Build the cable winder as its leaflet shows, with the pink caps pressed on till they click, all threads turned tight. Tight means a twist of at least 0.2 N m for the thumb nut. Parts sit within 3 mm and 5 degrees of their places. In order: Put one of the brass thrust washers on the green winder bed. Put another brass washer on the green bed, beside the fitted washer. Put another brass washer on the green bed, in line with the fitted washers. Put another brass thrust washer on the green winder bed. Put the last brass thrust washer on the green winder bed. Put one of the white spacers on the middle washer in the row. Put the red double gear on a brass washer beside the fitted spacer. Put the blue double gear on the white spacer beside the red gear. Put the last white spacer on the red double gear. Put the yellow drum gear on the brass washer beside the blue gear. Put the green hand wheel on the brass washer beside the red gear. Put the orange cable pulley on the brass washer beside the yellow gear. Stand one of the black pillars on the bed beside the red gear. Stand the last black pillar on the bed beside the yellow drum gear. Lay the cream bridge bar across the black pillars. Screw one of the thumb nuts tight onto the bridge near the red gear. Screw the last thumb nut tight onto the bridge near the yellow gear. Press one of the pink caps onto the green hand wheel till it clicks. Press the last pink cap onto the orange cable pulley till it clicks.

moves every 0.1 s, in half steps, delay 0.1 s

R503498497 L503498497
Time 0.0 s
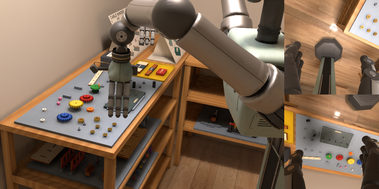C526 R514623652501600500499500400126t500425645i523574647m500574647r477574647e588540636 L491640523500600499501501600126t500576645i523426647m500426647r477426647e522552456

R503492497 L503494497
R503480497e494482500 L501480499e499484504
R503462497e494464500 L501464499e499466504
R503450497e496454499 L504450498e500456503
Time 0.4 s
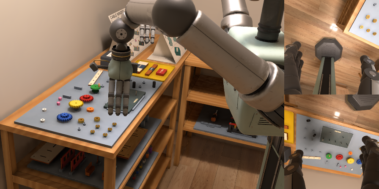C526 R514619652501600500499500400126t500425645i523574647m500574647r477574647e588536636 L490636523500600499501501600126t500576645i523426647m500426647r477426647e522548456

R503446497e494454497 L505448497e502456504
R501448499e494456497 L503450497e502456504
R501456499e493458499 L501456499e499460504
R503460497e494460500 L501460499e499462504
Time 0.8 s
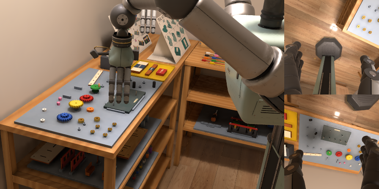C526 R514609652500600500499500400126t500425645i523574647m500574647r477574647e588529635 L491626523500600499501501600126t500576645i523426647m500426647r477426647e522540456

R503468497e496466504 L501470499e496466504
Re495480506 L503484497e495480503
hold
hold
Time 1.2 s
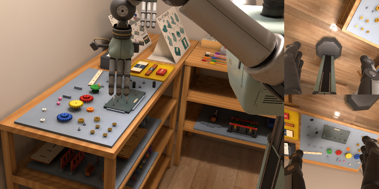C526 R514605652501600500498500400126t500425645i523574647m500574647r477574647e588522636 L491621523500600499501501600126t500576645i523426647m500426647r477426647e522533456

R503496497
hold
hold
R504498498
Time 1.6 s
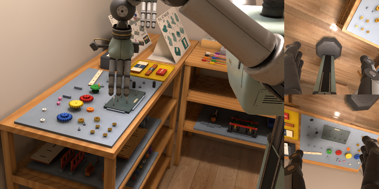C526 R514605652501600500499500400126t500425645i523574647m500574647r477574647e588522636 L491621523500600499501501600126t500576645i523426647m500426647r477426647e522533456

R507500501499502501500
R509504505499504501500
R513506509497506503500
R519510512496510502500
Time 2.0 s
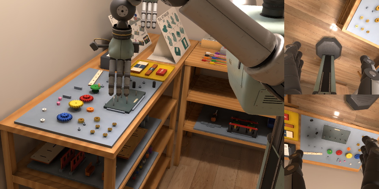C526 R515606653499600498496498400126t500425645i523574647m500574647r477574647e590523637 L491621523500600499501501600126t500576645i523426647m500426647r477426647e522533456

R523514513495512503500
R525518514493512505500
R526524513492514503500
R528530511489516503500
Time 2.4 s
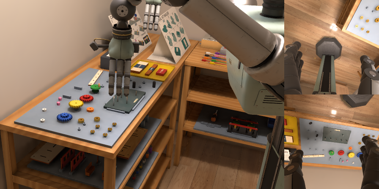C526 R519609656497600494488494401126t500425645i523574647m500574647r477574647e594527641 L491621523500600499501501600126t500576645i523426647m500426647r477426647e522533456

R527536508489516503500
R527544506486516504500
R524548500485516502500
R521554492483516501500e520556531
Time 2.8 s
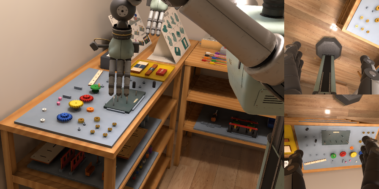C526 R525620658493598483475482405126t500425645i523574647m500574647r477574647e602538648 L491621523500600499501501600126t500576645i523426647m500426647r477426647e522533456

R515560484483514501500e516566533
R510564474483512501500e512570532
R504566463480510501500e506574529
R496566453479508500500e496576529
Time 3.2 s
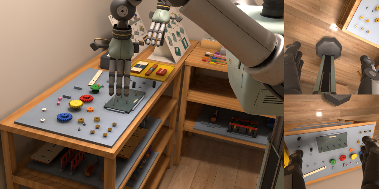C526 R526632654490596472467471410126t500425645i523574647m500574647r477574647e606549653 L491621523500600499501501600126t500576645i523426647m500426647r477426647e522533456

R487566443480506498500e489580528
R481562434483504498500e477578522
R475558423484500497500e467576519
R471550415484496497500e460570515
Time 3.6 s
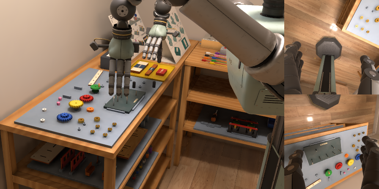C526 R522648639491590458463458417126t500425645i523574647m500574647r477574647e602569660 L491621523500600499501501600126t500576645i523426647m500426647r477426647e522533456

R467544408484494497500e450568511
R464534408489492498500e442562507
R465528404493490496500
R465520404496488496500
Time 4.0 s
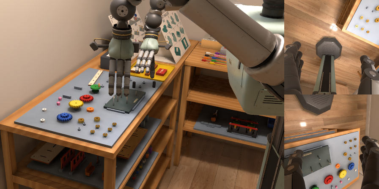C526 R515655621495587450466452419126t500425645i523574647m500574647r477574647e594579661 L491621523500600499501501600126t500576645i523426647m500426647r477426647e522533456

R467514406497486497500e423532493 Le497502506
R470508411501484499500e422518491
R470500414506484500500e419506486
R474498421508484500500e418498483
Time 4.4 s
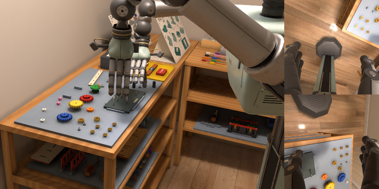C526 R508658602503586450474452416126t500425645i523574647m500574647r477574647e579586660 L491621523500600499501501600126t500576645i523426647m500426647r477426647e522533456

R478494432511484499500e425486476
R481490440514484502500e428478476
R483488453516486503500e436476475
R484486461519488503500e438464471
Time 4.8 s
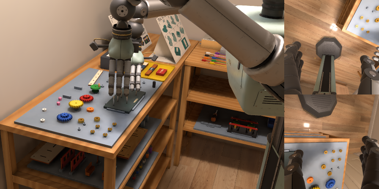C526 R503657588508591459485460410126t500425645i523574647m500574647r477574647e563583655 L490621523500600499501501600126t500576645i523426647m500426647r477426647e522534456

R486486468520490505500e442460466
R486484477520492505500e450458469
R488484484520492505500e456454468
R488482492519492506500e464456471
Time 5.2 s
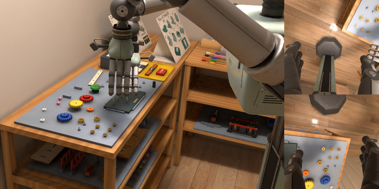C526 R499655583508597475493476403126t500425645i523574647m500574647r477574647e549573648 L491621523500600499501501600126t500576645i523426647m500426647r477426647e522534456

R490482496519494506500e470458473
R492482500519496506500e475460474
R492484503519498506500e477462474
R490484505516498506500e482462475
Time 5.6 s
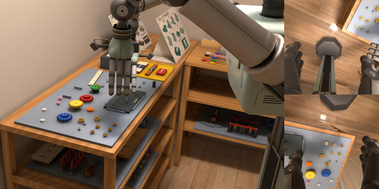C526 R496652583505599487497487401126t500425645i523574647m500574647r477574647e545566644 L491621523500600499501501600126t500576645i523426647m500426647r477426647e522533456

R492484506514498505500e485468478
R495486506512500505500e491474484
R496488504510500504500e491476484
R499490504507500504500e494486489
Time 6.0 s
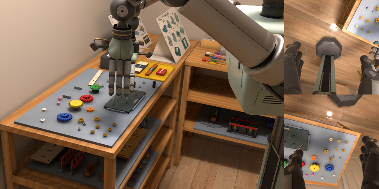C526 R494649585501600498498498400126t500425645i523574647m500574647r477574647e542557639 L491621523500600499501501600126t500576645i523426647m500426647r477426647e522533456

R501494501504500501500e494492492
R501496499
hold
hold
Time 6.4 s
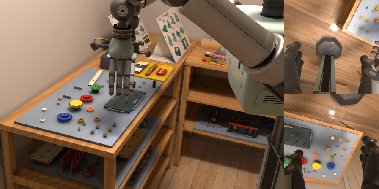C526 R494648586500600500498500400126t500425645i523574647m500574647r477574647e542556638 L491621523500600499501501600126t500576645i523426647m500426647r477426647e522533456

hold
hold
hold
R505496497
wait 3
B501497500
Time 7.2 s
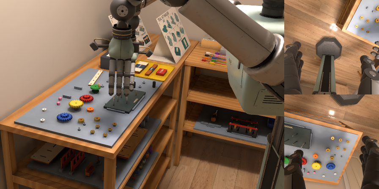C526 R494648586500600500498500400126t500425645i523574647m500574647r477574647e542556638 L491621523500600499501501600126t500576645i523426647m500426647r477426647e522533456

B502488500
B504476499
L502500507 B506464499
B508454499
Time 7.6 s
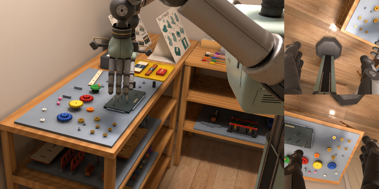C526 R493647591500600501498501400126t500425645i523574647m500574647r477574647e541556648 L490621528500600500501500600126t500576645i523426647m500426647r477426647e520533465

B509447499
B509443498
B510443498
B510443498
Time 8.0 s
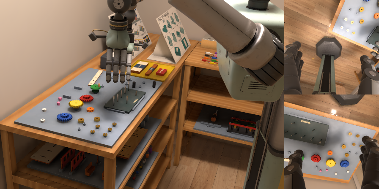C526 R490648613500600500498500400126t500425645i523574647m500574647r477574647e538556666 L486621551500600499502501600126t500576645i523426647m500426647r477426647e517533483

B509447499
B507453499
B507460499
B505471499
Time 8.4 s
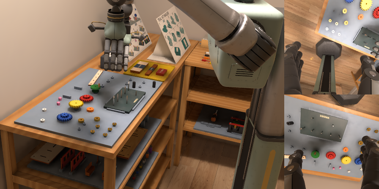C526 R487648637500600500497500400126t500425645i523574647m500574647r477574647e535556689 L483621575500600499502501600126t500576645i523426647m500426647r477426647e513533507

B503483499
hold
hold
hold
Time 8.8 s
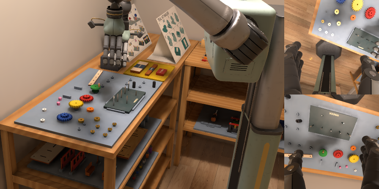C526 R486648646500600499497499400126t500425645i523574647m500574647r477574647e534556698 L481621584500600499502501600126t500576645i523426647m500426647r477426647e512533515

hold
hold
hold
hold
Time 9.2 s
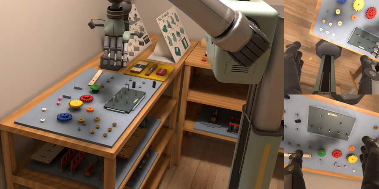C526 R486648645500600500497500400126t500425645i523574647m500574647r477574647e534556698 L482621583500600499502501600126t500576645i523426647m500426647r477426647e512533516

hold
hold
R503498497i500501500r500501500
Ri500507497r500507497
